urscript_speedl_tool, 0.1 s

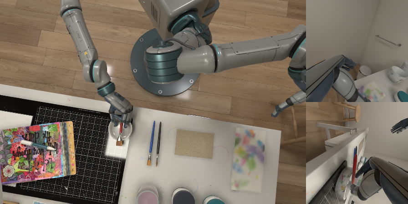R -120 862 41, -16 51 -85, 98 0 -19, 6, tips 15 30 122, 15 66 123, 6 36 86, -8 31 77, -18 31 69. L 410 652 43, -28 65 -70, -95 -7 32, 93, tips 15 10 122, 21 -103 119, 4 -105 123, -13 -106 119, -28 -102 98. Camera 918, 0 99 14, 100 0 0

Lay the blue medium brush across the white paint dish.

speedl(in_tool([-0.065, 0.093, 0.000, -0.04, 0.00, -0.02]), a=5) # right
rq_move(255) # right
set_thumb([0.010, 0.081, -0.031]) # right
set_index([0.011, -0.080, -0.019]) # right
set_middle([-0.002, -0.003, -0.013]) # right
set_ring([0.000, -0.005, -0.016]) # right
set_little([-0.002, -0.003, -0.011]) # right
speedl(in_tool([0.000, 0.000, 0.000, 0.00, 0.00, 0.00]), a=5) # left
rq_move(0) # left
set_thumb([0.000, 0.000, 0.000]) # left
set_index([0.000, 0.000, 0.000]) # left
set_middle([0.000, 0.000, 0.000]) # left
set_ring([0.000, 0.000, 0.000]) # left
set_little([0.000, 0.000, 0.000]) # left
